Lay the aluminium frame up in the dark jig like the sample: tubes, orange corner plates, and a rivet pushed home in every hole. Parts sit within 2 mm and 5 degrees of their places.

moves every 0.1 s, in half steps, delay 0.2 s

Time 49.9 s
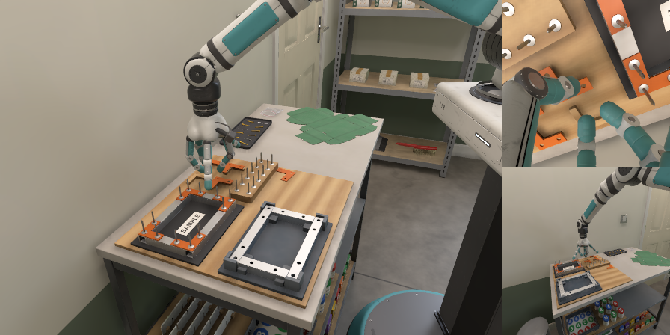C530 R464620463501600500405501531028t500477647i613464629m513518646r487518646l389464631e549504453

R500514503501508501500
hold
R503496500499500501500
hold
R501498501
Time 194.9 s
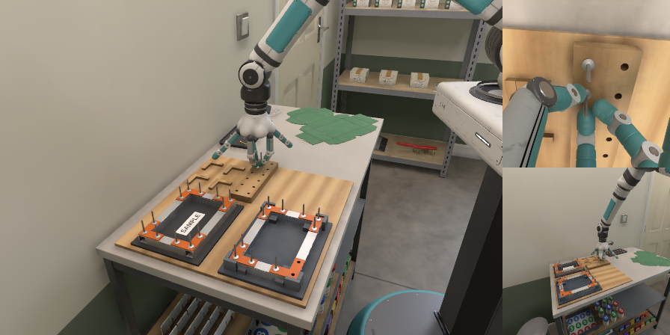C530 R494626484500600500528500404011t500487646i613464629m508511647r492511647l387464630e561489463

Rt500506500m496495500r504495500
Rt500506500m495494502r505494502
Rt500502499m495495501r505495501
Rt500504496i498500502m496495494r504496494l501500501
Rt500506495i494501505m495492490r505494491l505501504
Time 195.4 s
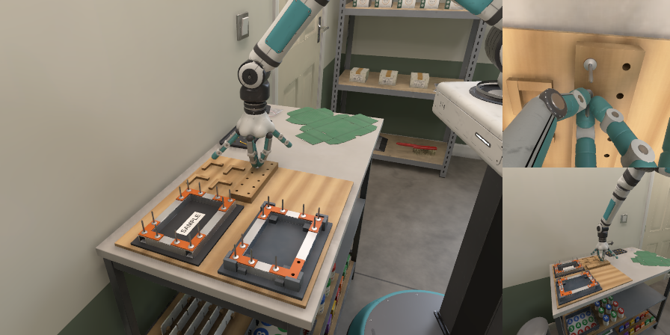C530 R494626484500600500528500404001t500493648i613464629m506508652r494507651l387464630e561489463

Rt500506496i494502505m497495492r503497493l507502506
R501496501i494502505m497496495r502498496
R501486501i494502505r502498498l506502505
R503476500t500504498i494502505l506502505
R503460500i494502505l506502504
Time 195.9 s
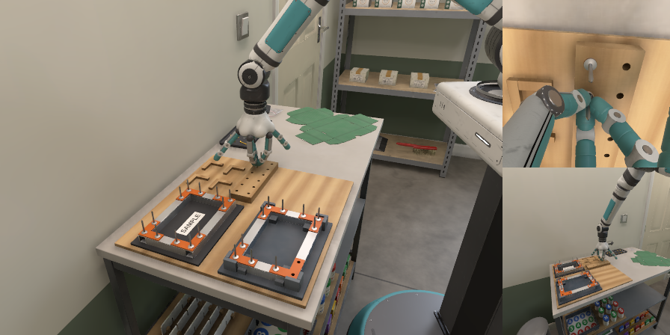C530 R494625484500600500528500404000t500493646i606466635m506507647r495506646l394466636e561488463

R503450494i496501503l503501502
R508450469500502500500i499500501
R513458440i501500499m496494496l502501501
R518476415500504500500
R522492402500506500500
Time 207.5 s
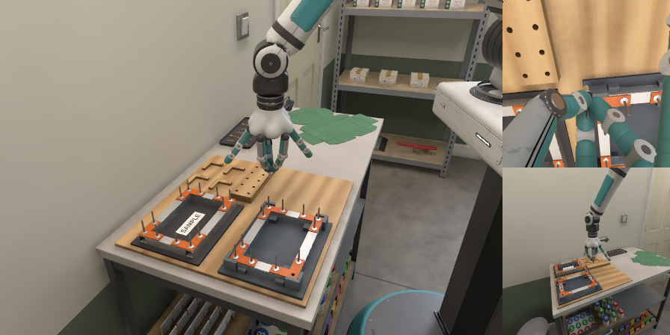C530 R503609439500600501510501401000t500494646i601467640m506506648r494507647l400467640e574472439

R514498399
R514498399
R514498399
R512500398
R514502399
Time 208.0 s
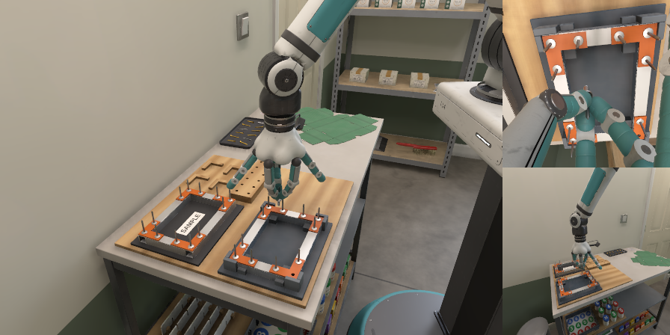C530 R506609411500600501510501401000t500494646i600467640m506506648r494507647l400467640e575472427

R514508402
R512514406
R510522423
R509526442
R506526467
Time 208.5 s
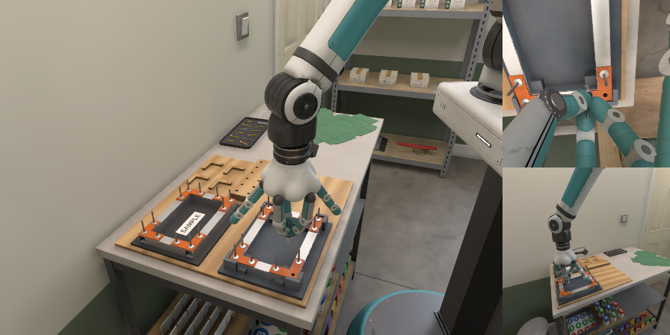C530 R509611383500600501510501401000t500494646i600467640m506506648r494507647l400467640e574477414

R504524487
R503512497
R503502500
hold
hold
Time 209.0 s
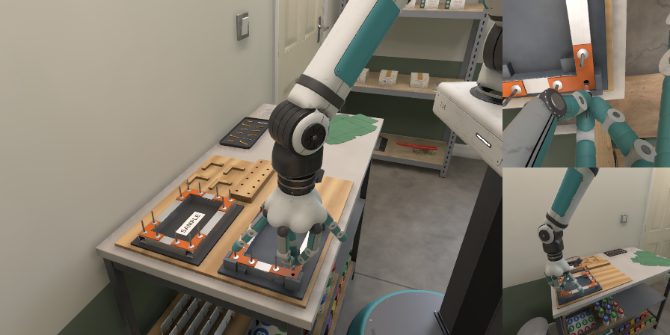C530 R510617377500600500510500401000t500494646i600467640m506506648r494507647l400467640e572481411

hold
hold
R501498504
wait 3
R503500503
R503504503
R503506500
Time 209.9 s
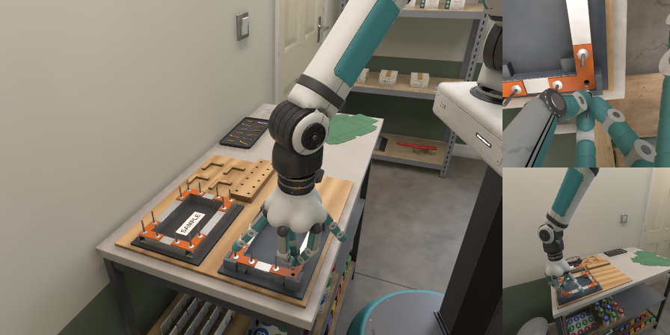C530 R510617377500600500510500401000t500494646i600467640m506506648r494507647l400467640e572481411

R503508500
R501508501
R501508504
R503508503
R503508503
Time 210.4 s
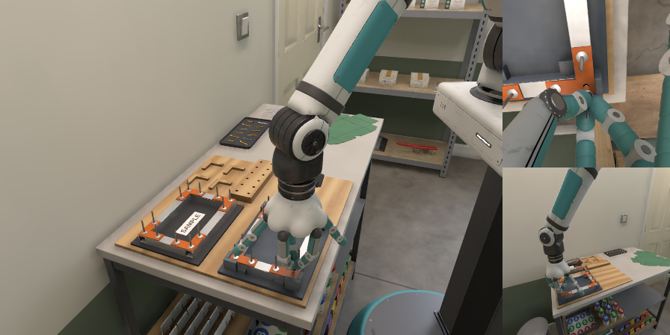C530 R510620377500600500510500401000t500494646i600467640m506506648r494507647l400467640e571482410

R501508501
R500508503
R501508501
R501508501
R503506503
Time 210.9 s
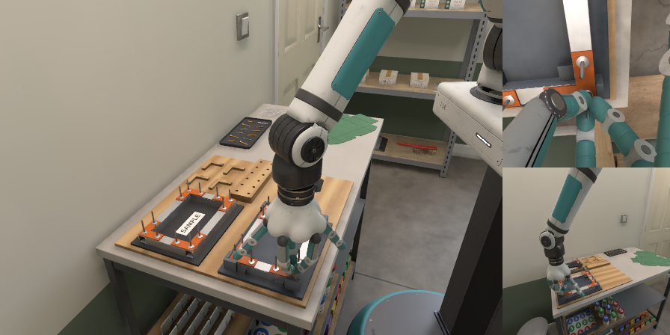C530 R510623377500600500510500401000t500494646i600467640m506506648r494507647l400467640e569484410

hold
Rt501507496m494493495r504495496
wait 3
R501498501t500503498m497496497r502497498
R501496501t500499500m500499500r500499500
Rm501500500r500501500
Rm500501500r500501500
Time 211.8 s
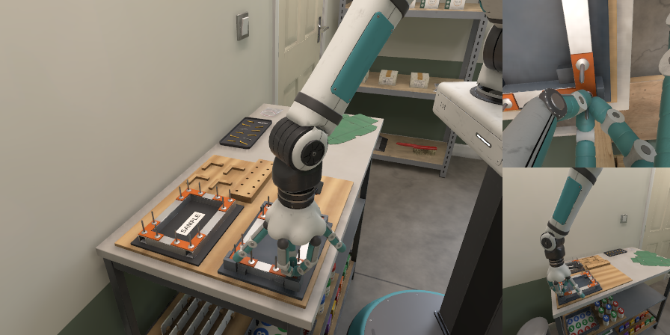C530 R510624377500600500510500401000t500494646i600467640m506507647r494507647l400467640e569484410

Rt500499500m500501500r499501500
R501496501m501501500r499501500
R501484501t500494500i501500499m503504499r497504500l499500499
R501466501t500491500i506498495m504506499r496507500l494498495
R503442503t500489500i509497492m505508499r494509500l495498496
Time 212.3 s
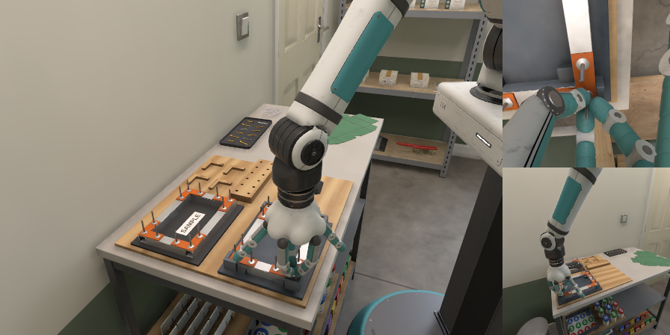C530 R510623377500600500510500401004t500492647i600467640m507508648r493508647l400467640e570484410

R503424503t500489500i509497493m506509500r494510500l488496490
R501408501t500489500i508497494m507510500r493510500
R501402501t500488500m507510500r493510500
R501412501t500488500i502499498m507510500r493510500l495499496
R501430501t500488500m507510500r493510500l496499497
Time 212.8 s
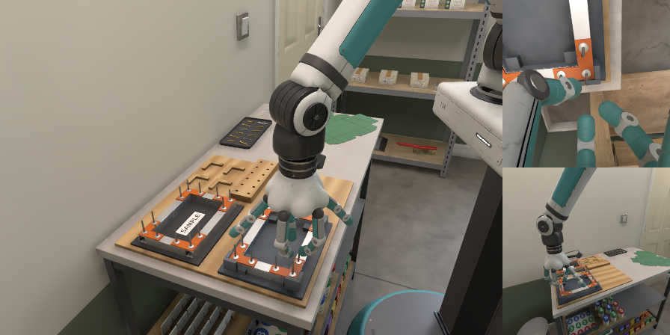C530 R510604377500600500510500401033t500476647i611464631m514519647r485520647l393465635e579473415

R501448501i502500498l496499496
R501466501r498503500l496499496
R501482501i502499498
Ri503499497l498499498
R503498503
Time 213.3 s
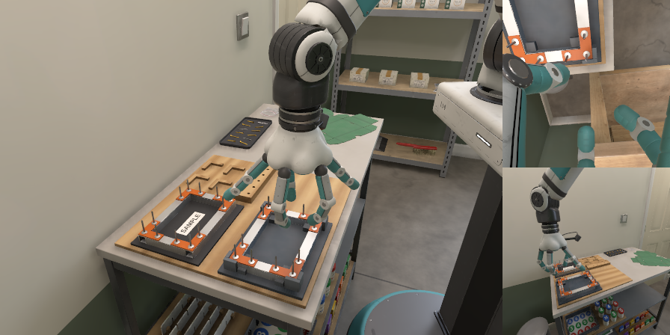C530 R510590377500600500510500401059t500462647i611464631m522530647r478531647l391465633e584469417

Ri501500499
Ri501499499l496499496
hold
Ri502499498
Ri501500499
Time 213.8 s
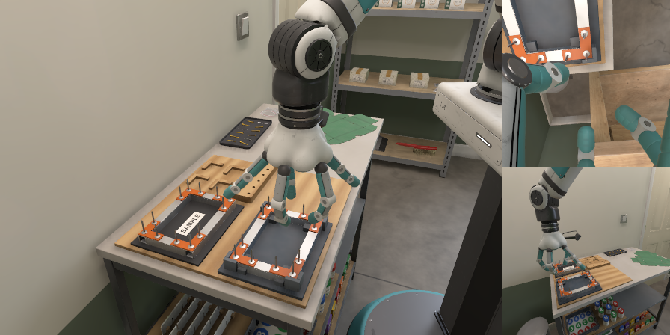C530 R510590377500600500510500401060t500462647i612464630m522530647r478530647l391465633e584469417

hold
hold
hold
hold
hold
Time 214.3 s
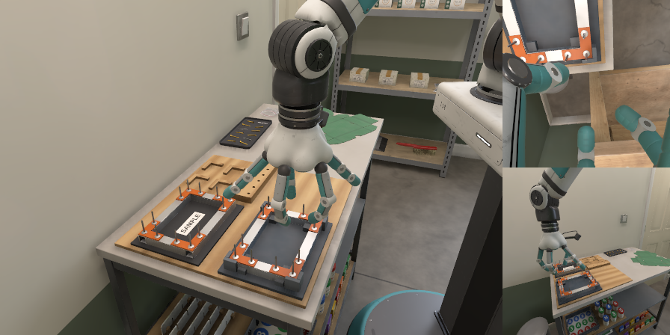C530 R510590377500600500510500401060t500462647i613463629m522530647r478530647l391465633e584469418

done
